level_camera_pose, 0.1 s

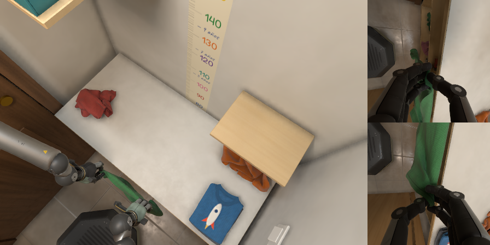R -169 1122 12, 19 95 24, 42 -30 86, 0, tips 0 -4 142, 23 2 144, 0 12 148, -23 1 144. L -388 1122 181, 20 95 24, 59 -31 75, 0, tips 0 5 142, 23 -3 144, 0 -13 147, -23 -3 144. Base. Camera 1176, 1 94 35, 100 -1 0
R458780253519595524542470586000t500500500i500500500m500500500r500500500 L403781295520595524559469575000t500500500i500500500m500500500r500500500 B500500500

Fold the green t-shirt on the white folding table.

R459781254t500506497i500501500m500489496 L404781296t500493497m500511496
